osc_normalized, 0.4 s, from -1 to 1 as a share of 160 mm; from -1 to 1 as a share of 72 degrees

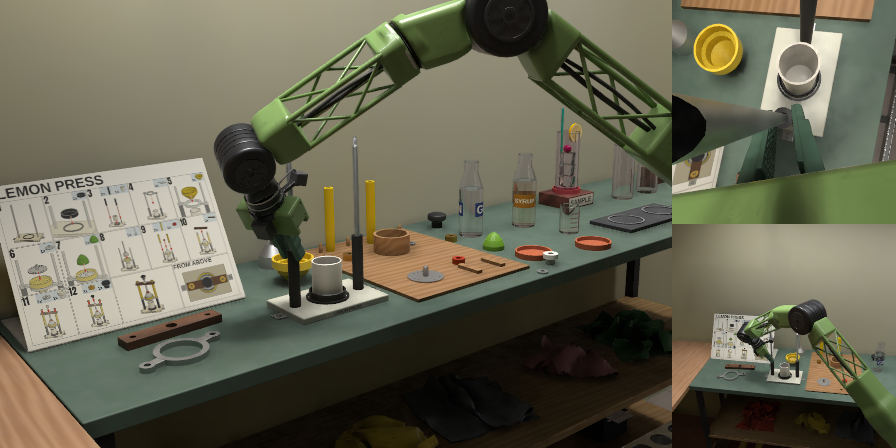R 948 -1 107, -24 -49 -84, -90 44 0, 19. Base. Camera 760 1393 536, 8 -96 -25, -100 -7 -3

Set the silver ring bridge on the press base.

[0.000, 0.000, 0.000, 0.000, 0.000, 0.000, 0.44, 0.000, 0.000, 0.000]
